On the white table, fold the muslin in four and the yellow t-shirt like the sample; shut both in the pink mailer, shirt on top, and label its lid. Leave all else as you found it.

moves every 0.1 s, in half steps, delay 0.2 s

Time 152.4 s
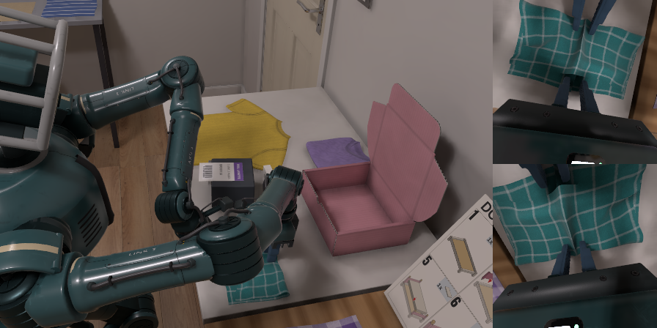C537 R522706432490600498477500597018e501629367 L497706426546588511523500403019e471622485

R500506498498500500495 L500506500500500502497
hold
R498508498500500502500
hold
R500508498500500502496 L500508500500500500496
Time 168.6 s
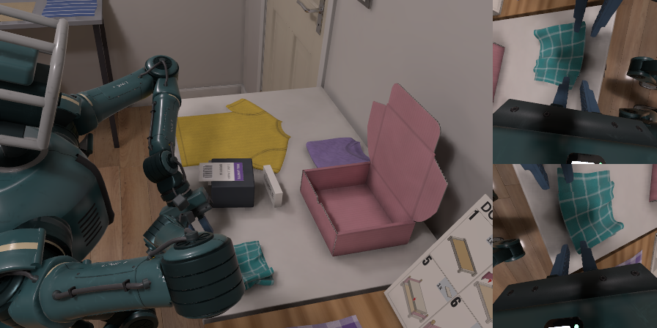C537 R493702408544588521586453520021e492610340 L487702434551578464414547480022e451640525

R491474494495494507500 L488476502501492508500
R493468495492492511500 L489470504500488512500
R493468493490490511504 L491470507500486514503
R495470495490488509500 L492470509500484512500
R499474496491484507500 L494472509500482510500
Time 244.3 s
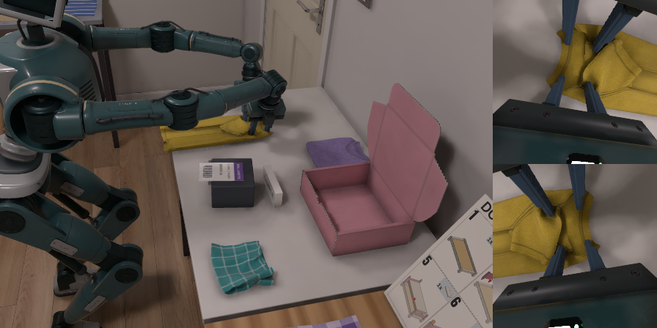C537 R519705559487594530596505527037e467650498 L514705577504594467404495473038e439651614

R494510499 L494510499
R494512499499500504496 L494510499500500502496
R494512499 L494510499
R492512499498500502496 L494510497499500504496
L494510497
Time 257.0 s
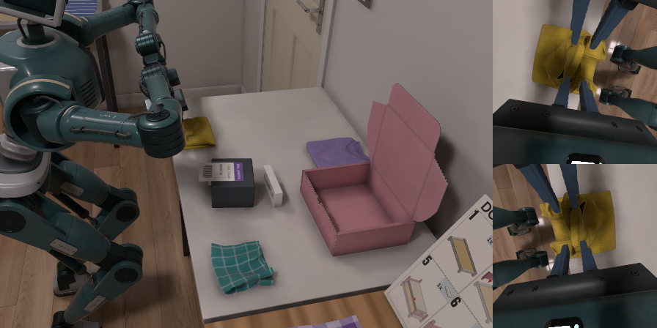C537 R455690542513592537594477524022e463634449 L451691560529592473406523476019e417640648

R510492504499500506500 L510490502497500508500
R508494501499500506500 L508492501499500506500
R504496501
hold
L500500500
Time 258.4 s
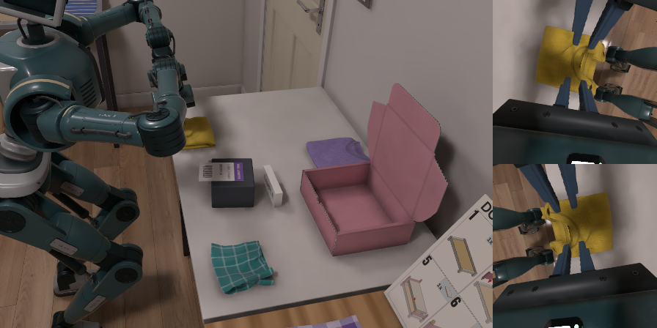C537 R458687543504594535596486524014e463634449 L454688561520594471404513475014e417639647

R524508502497500508500 L523506508499500508500
R526510504497500508496 L523510508496500510496
R525510506498500510500 L525512506496500510500
R524512504498500510500 L525512506498500510500
R522514504497500508500 L521512506499500508500
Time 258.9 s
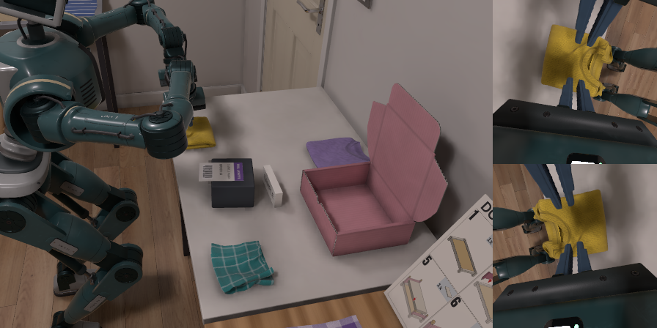C537 R465689544498594533597493525009e464636451 L460689563514594470403506475008e418641646

R522516504497500506500 L521514506497500506500
R521518506499500506500 L519518505497500506500e507506493
R519520505499500504503 L520520503499500504503e507506493
R513522504499500504503 L516522503499500504503e508508491
R508522501500500502495 L508524503499500504495
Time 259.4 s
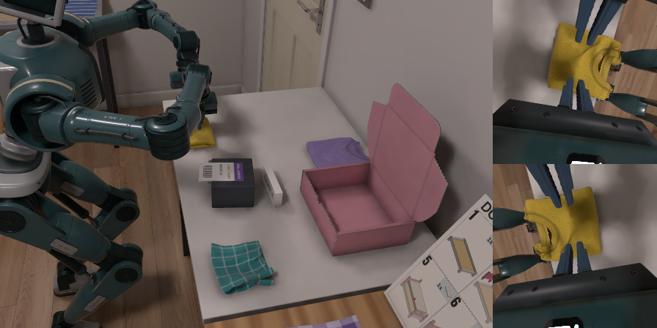C537 R471693545490595531597502525009e466639454 L466693565506594467403498475009e421644644

R500520500 L500520500
R492520499 L492520499
R487514496 L486514498
R483508495500500500497 L482508497
R479504494 L479504494
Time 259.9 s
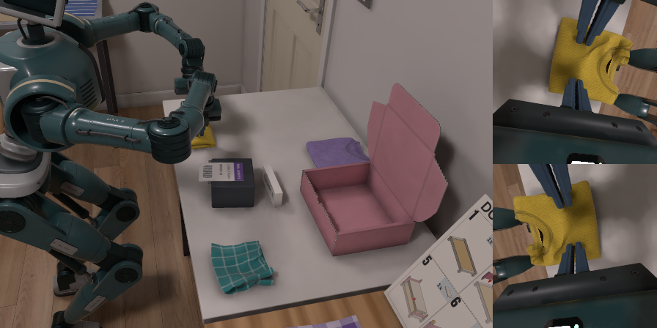C537 R472699545489594531597503525005e466642455 L467699565504594467403496475003e421647644

R477502494500502500507 L477502494
R475502494 L475502494
R473502493e497490493 L473502493
R475502494 L473502493
R477500494 L477500494
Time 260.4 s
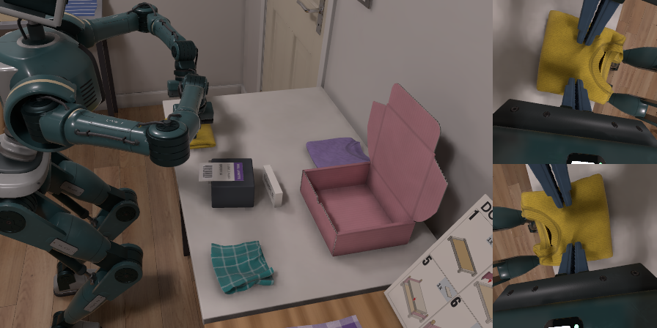C537 R466700544490594531597503524004e465643453 L462700564505594467403496475003e420647645

R477500494 L479500494
R479502494 L479502494
R481502495 L480502497e495490505
R483502495 L480502497e495492505
R482500497 L483500495
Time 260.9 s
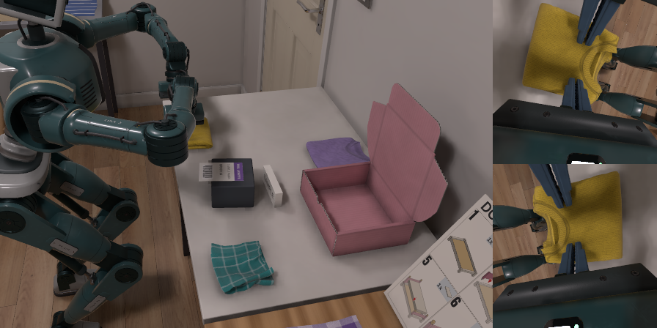C537 R460700542490594531597503524004e465641451 L455700562505594467403496475003e418648647

R484500497 L485500495
R486500498 L488498496
R488502496 L488502498
L492502499
R498500500
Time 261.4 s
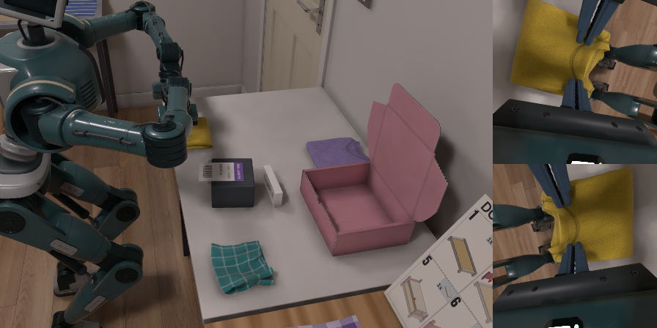C537 R455701541490595531597503524004e464641450 L451701561505594467403496475003e418647647

hold
hold
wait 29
R496500499 L498500500
R494500499 L496502499
R492500499500498502500 L492502499
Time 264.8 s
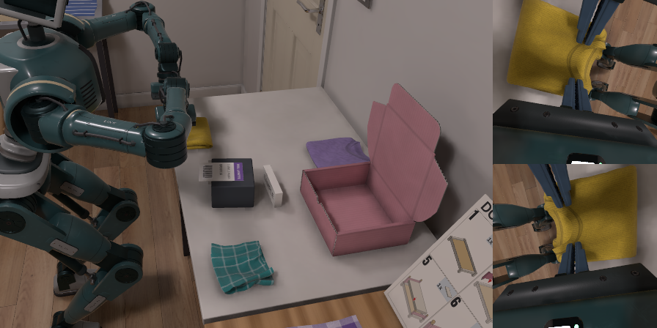C537 R455701541490594531597503524004e464642450 L450701561504594467403496475003e417647647

R490500498 L490502498
R488500498 L488502498502500498500
R487500496 L488502498
R485498495 L485500495
R483500495 L483500495
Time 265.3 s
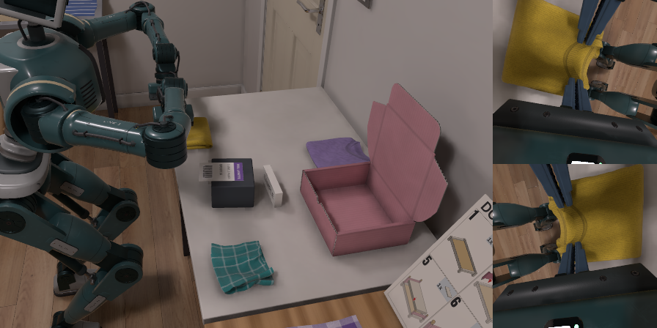C537 R452701541488594531597504525004e464642450 L447701560505595468403497475003e417647648

R479500494 L481502495
R477500494 L477502494
R475500494 L475500494
R477500494500500500508 L477498494500500500509
R479494494500500498500 L479492494500500498500
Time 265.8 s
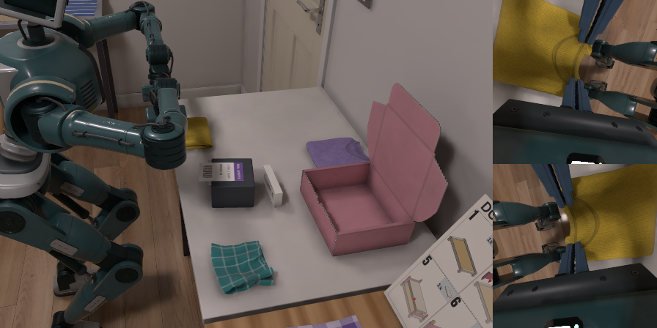C537 R446701539489594531597504525004e464641449 L442702559505595468403497475003e417647648

R483484495501500496512 L480482497501500496511
R486474498501500496500 L484472497501500496500
R490470498501500496507 L490468498501500496507
R496468499501500496500 L496468497501500496500
R500470500501500494505e498478500 L500468500503500494505
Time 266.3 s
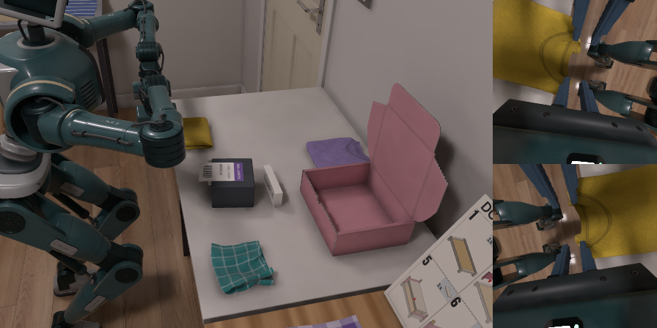C537 R442698538491595531597501525020e464640448 L437698558507595468403499475020e416645648

R504470501501500494500e498478500 L504470501503500494500
R506470503503500494504e496478499 L506470501501500494505
R508474503 L508474501
R510476502501500496504 L508476501501502496503
R510478502 L510478502
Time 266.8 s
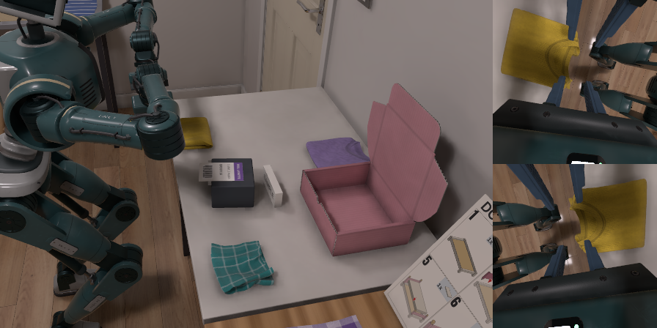C537 R442689538496594533597496525036e463633448 L437689558512594470403505475037e416639648

R510480504501500496500 L508482501500500498500
R506488503 L506488501
L502496500500500498500
hold
hold
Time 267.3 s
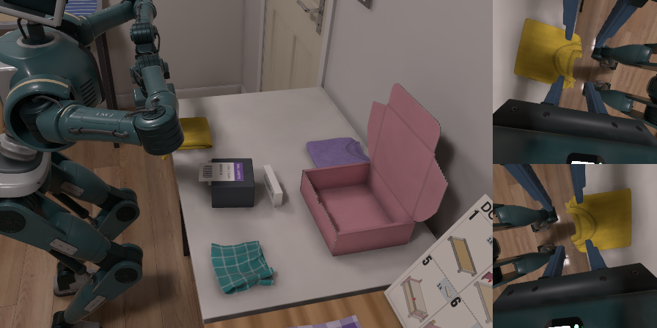C537 R444684539498594533597493525040e462631448 L439684558514594470403507475040e416637648

B499500500
B490500500
B475500500
L498498500 B460500500
B450501500
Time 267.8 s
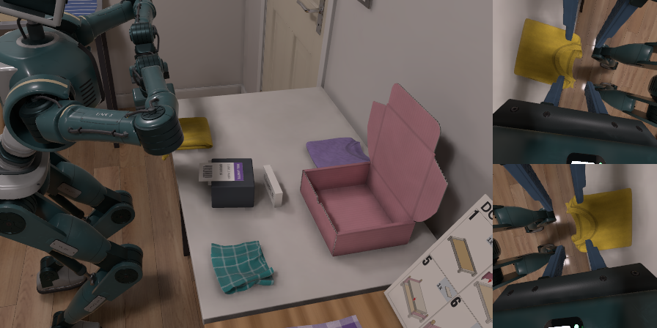C537 R443684539498594533597493525040e461631448 L438685558514594470403507476040e415637648

B449501500
B455501500
B469500500
B486500500
hold
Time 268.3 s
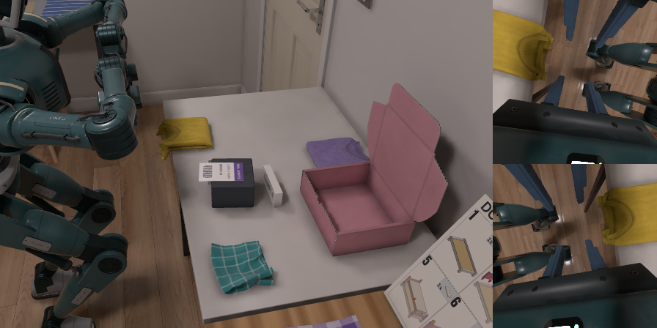C537 R417684533498594533597493525040e435631442 L413684553515594470403507476040e388637642

hold
hold
hold
hold
R506504501501500494500 L506504501501500494500
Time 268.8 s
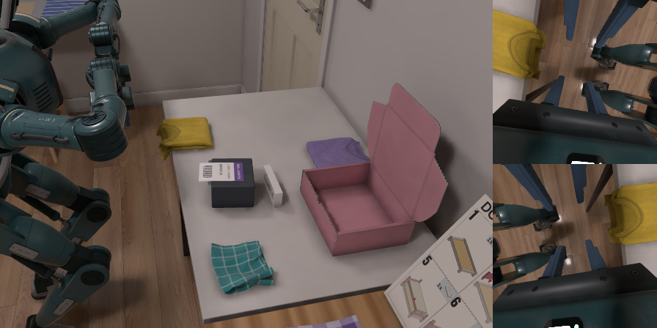C537 R416684533498594533597493525040e434631442 L412684552515594470403507476040e388637642

R512506502502500488500 L512506504504500490500
R516510503503500484500 L515510507504500487500
R518512503505500483500 L517512507505500483500
R522514504505502481500 L519514507506500479500
R524514502506502479500 L523514508508500479500
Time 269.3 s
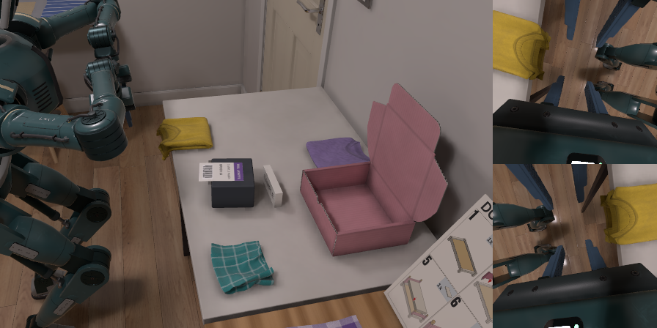C537 R418685533505594534596486525040e434631442 L414686553521594472404514476040e388637642

R526516502504500476500 L525516508508500477500
R528518505504500474503 L527518509508500475503
R530518505505502472500 L529518509509498473500
R530518505507502473500 L529518511507498473500
R528518503507502473500 L527518511506500475500
